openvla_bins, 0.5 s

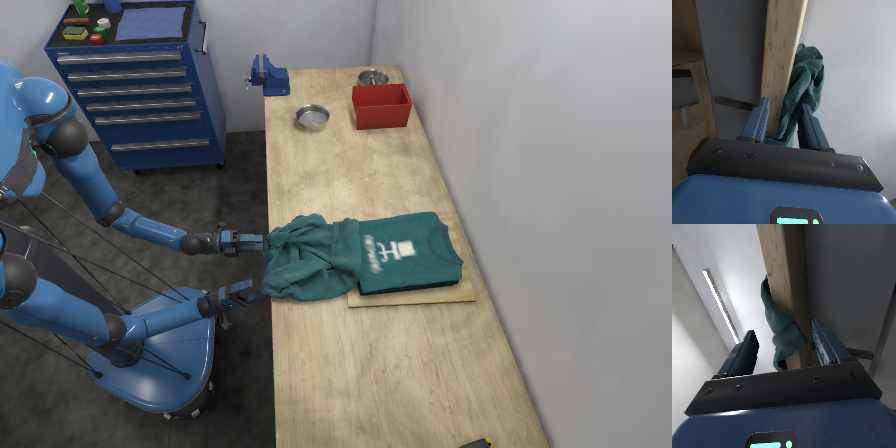R -265 217 1258, 89 -34 -31, 45 48 75, 75. L -266 66 1307, 98 -1 18, 14 -59 -80, 41. Base. Camera 1991, 3 -58 -81

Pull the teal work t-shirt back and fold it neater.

137 124 124 128 131 126 205 135 128 129 128 128 128 112 128 128 128
